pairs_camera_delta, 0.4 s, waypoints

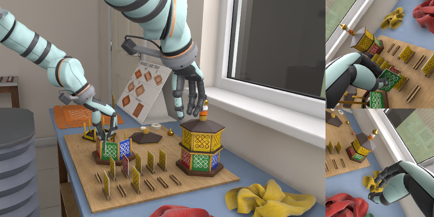R 47 6 572, -3 97 25, 64 -17 75, 23, tips 13 21 105, 18 57 105, 3 57 105. L -161 78 803, -4 97 25, -97 3 -25, 0, tips 12 -34 104, 18 -44 105, 3 -44 105. Base. Camera 415, 3 -97 -25

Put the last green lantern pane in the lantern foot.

R: position x=+0 y=+0 z=+0 thumb thumb_x=+0 thumb_y=+0 thumb_z=-1 index index_x=+0 index_y=+1 index_z=+0 middle middle_x=+0 middle_y=+1 middle_z=+0 | L: position x=+54 y=-81 z=+47 rotation rx=-0.9 ry=+21.9 rz=+5.4 grip=+1 thumb thumb_x=+1 thumb_y=-10 thumb_z=-3 index index_x=-1 index_y=+5 index_z=-2 middle middle_x=+0 middle_y=+4 middle_z=-2 | base forward=+0 left=+0 turn_left=+0.0
